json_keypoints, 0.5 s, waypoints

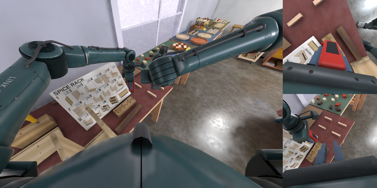R 449 -53 1118, 70 1 -71, 1 -100 0, 20. L 565 67 973, 0 0 -100, -100 -6 0, 42. Base. Head 0 49. Camera 107 0 1405, 66 0 -75, 0 -100 0
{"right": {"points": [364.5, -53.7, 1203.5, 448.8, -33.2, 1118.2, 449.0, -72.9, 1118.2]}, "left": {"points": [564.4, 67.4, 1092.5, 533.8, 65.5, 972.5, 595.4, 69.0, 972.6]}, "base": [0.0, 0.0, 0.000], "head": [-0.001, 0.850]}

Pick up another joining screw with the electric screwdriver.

{"right": {"points": [364.8, -53.6, 1203.2, 449.1, -33.1, 1117.9, 449.3, -72.8, 1117.8]}, "left": {"points": [563.8, 67.4, 1084.5, 537.8, 65.8, 964.6, 589.4, 68.6, 964.5]}, "head": [-0.001, 0.849]}
